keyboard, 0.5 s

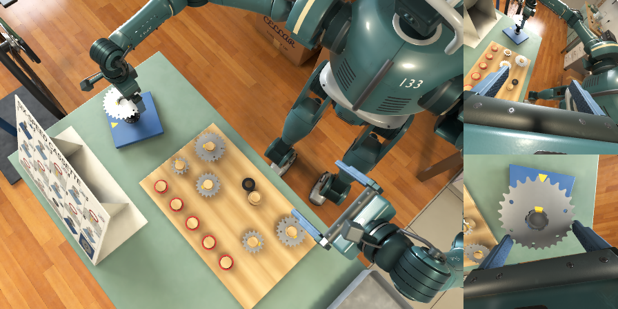R -289 940 506, 0 100 1, -68 0 74, 108. L 173 635 147, -49 53 70, 66 -30 69, 110. Base. Camera 1084, 2 95 32, 100 -2 0

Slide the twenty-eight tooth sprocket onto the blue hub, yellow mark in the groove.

R> d1 f1 w1 x11
